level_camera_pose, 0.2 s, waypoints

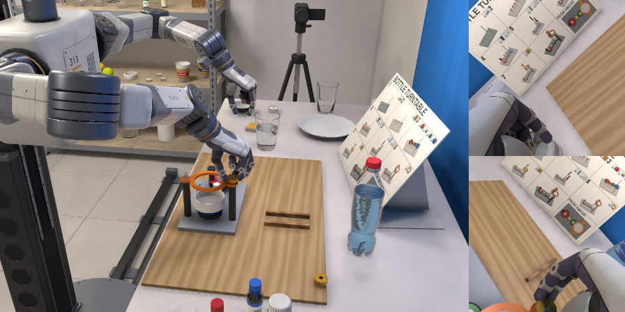R -8 546 947, -2 100 5, 96 1 29, 17, tips 10 30 123, 24 59 124, 8 66 125, -10 41 57, -22 41 52. L 24 537 1323, 0 100 0, -96 0 28, 14, tips 15 -26 124, 15 -68 126, 6 -43 74, -9 -40 66, -21 -39 59. Camera 689, 0 46 89, 100 0 0
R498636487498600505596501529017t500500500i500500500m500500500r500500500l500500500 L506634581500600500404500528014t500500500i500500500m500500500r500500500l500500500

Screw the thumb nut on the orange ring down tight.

R498636486498600505597501522002t510529488i498491496m497481491 Lt500499500m500500499
